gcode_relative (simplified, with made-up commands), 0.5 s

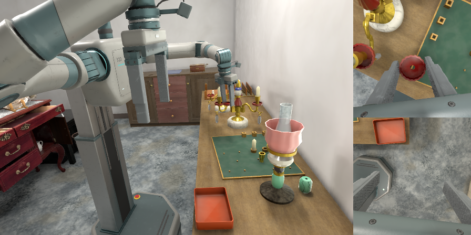R 454 -480 441, 0 0 -100, 0 -100 0, 128. L 590 245 208, 9 8 -99, 71 -71 1, 51. Base. Camera 638 -913 594, -28 89 -37, 96 26 -9

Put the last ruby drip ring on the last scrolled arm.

T1 G91 G1 X0.0 Y0.3 Z0.1
T2 G91 G1 X0.7 Y93.9 Z74.0 A0.0 B0.0 C0.0 S41.3
